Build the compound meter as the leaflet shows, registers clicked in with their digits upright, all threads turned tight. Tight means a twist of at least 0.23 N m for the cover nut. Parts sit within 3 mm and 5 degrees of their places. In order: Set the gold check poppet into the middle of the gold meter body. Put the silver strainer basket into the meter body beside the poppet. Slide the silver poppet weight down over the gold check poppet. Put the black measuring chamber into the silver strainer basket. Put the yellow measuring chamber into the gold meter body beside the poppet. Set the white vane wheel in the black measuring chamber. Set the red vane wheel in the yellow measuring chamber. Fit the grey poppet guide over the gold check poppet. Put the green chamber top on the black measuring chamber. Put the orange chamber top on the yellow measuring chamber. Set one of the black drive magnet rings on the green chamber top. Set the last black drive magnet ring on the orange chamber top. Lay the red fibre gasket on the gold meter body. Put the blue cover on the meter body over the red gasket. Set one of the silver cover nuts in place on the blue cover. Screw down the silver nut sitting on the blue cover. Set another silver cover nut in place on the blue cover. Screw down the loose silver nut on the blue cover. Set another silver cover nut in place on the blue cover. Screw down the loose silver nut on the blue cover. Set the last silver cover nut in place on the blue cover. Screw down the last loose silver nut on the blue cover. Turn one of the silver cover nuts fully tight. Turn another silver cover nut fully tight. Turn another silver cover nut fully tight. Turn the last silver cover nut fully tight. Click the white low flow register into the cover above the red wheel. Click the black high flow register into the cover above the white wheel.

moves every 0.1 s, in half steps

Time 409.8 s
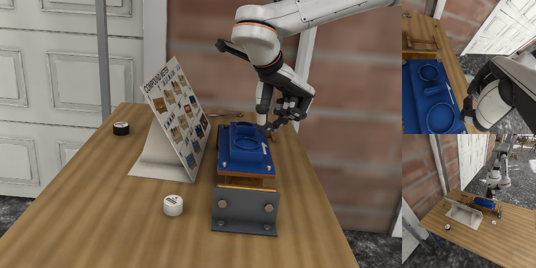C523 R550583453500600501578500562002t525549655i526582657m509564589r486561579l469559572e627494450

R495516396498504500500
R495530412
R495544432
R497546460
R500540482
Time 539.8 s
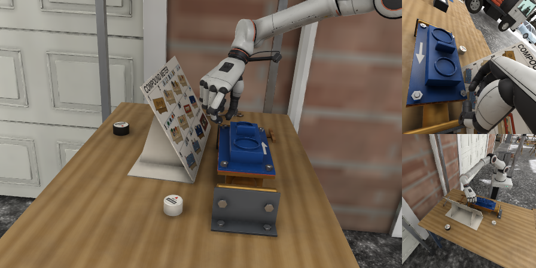C523 R522598503497600497439496421013t524542655i524592657m509561605r486557594l469556585e620501479

hold
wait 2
R504498496
R504498492500502500500
R504498488500504500500
R506500488
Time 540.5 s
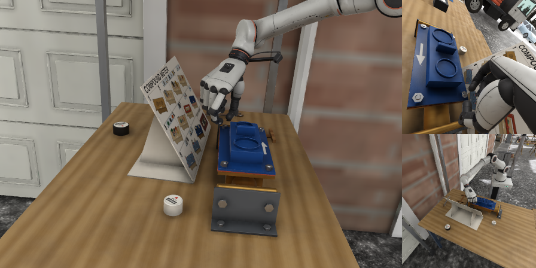C523 R522598502497600497438496421013t524542655i524592657m509561605r486557594l469556585e621500478

R506500488500502500500
R506500488500502500500
R504502492500502500500
R502506496
R502508498
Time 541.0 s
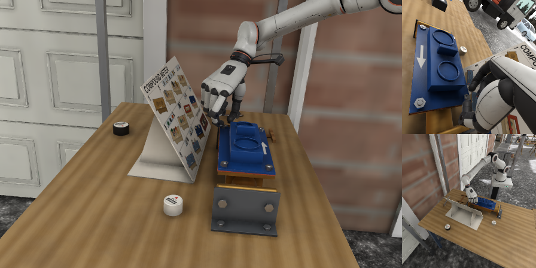C523 R523599500498600497437496422013t524542655i524592657m509561605r486557594l469556585e621498477

R502508498
R502508500
R502508500
R502508498
R502506498
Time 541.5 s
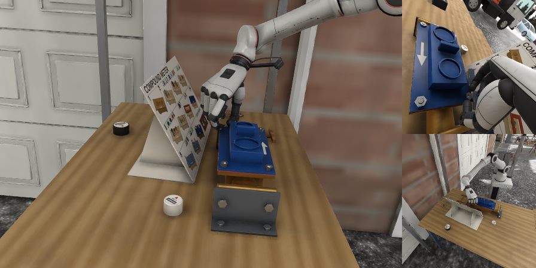C523 R523602500497600496437496422013t524542655i524591656m509561605r486557594l469556585e621499478

R502498498
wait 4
Rt501499500
R504496500500500502500
R504494500496500504500
R504494500496500506500
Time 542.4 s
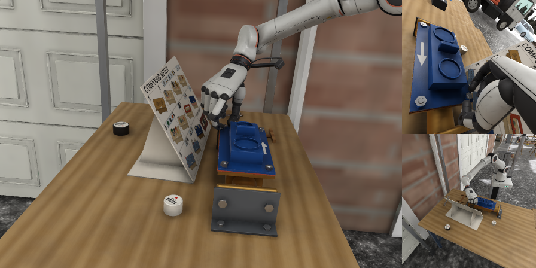C523 R523601500496600495437494422013t525542655i524591657m509561605r486557594l469556585e621499478

R504496500
Rt499501500
hold
R502498498
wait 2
R504498498498500500500
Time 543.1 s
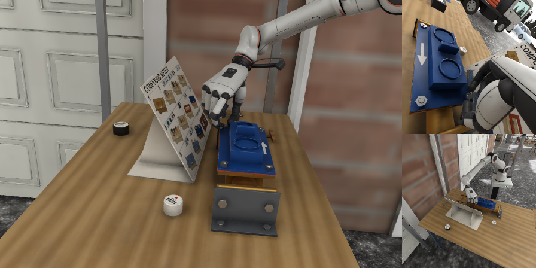C523 R523601500495600495437492423013t524543655i524591657m509561605r486557594l469556585e621498478

hold
R504498498500500500500
hold
hold
Rt500501500i500498500
Rt501504500i501495500
